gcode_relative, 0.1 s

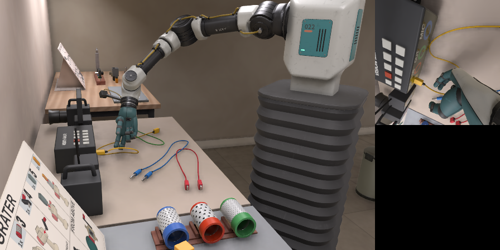R 373 -540 82, 82 54 -19, -13 -15 -98, 36, tips 15 21 124, 23 73 126, 7 73 126, -10 40 66, -22 39 60. Base. Camera 1169 239 503, -80 -50 -32, -54 84 4

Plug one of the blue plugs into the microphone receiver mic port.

G91 G1 X1.0 Y5.4 Z2.8 A-2.1 B0.2 C5.7 S37.0
